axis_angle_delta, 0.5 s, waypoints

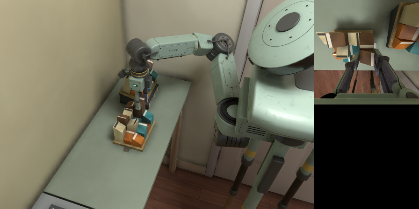R 596 -88 132, 0 1 -100, -4 -100 -1, 36. Base. Camera 310 713 932, 19 -70 -69, -96 -28 2

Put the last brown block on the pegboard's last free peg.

position: 0.0 0.0 -3.5; rotation: 0.20 -0.98 0.02 0.1; gripper: 0.0
